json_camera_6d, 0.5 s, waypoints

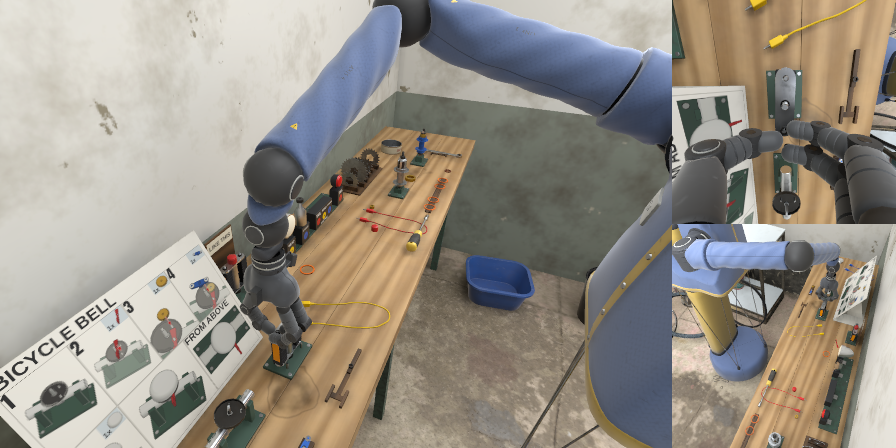R -123 224 800, -2 85 53, 88 27 -39, 1, tips 0 -13 160, 15 12 161, -15 8 160. Base. Camera 736, 2 -84 -54
{"arm": {"position": [-0.123, 0.224, 0.800], "rotation": [0.478, -0.460, 0.748, 0.878, 0.271, -0.395], "gripper": 0.001, "thumb": [0.000, -0.013, 0.160], "index": [0.015, 0.012, 0.161], "middle": [-0.015, 0.008, 0.160]}, "base": [0.000, 0.000, 0.000]}

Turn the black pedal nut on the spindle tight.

{"arm": {"position": [-0.127, 0.220, 0.806], "rotation": [0.990, -0.055, 0.126, 0.136, 0.532, -0.836], "gripper": 0.000, "thumb": [0.000, -0.007, 0.155], "index": [0.015, 0.008, 0.158], "middle": [-0.015, 0.006, 0.158]}, "base": [0.000, 0.000, 0.000]}
